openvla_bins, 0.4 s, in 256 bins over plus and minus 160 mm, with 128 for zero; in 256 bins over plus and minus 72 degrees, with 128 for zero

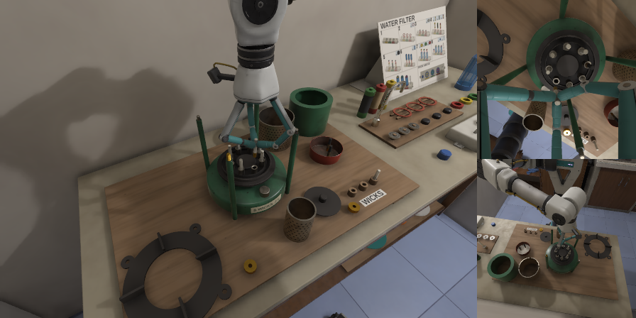R 38 -14 528, 5 72 69, 80 -44 41, 3, tips 0 -7 166, 7 4 167, -7 4 167. Camera 1322, -5 -72 -69

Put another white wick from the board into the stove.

128 134 134 128 128 127 0 128 128 128 128 128 128 128 128 128
